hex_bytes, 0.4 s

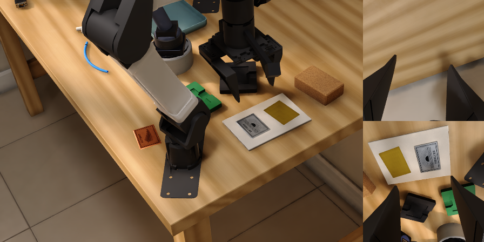R 58 759 885, 1 100 3, -87 2 -49, 75. L 210 704 1320, -4 100 -3, 10 4 99, 75. Camera 856, -7 68 73, 99 11 0

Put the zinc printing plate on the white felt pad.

81687477278881B803001800800800800800800000
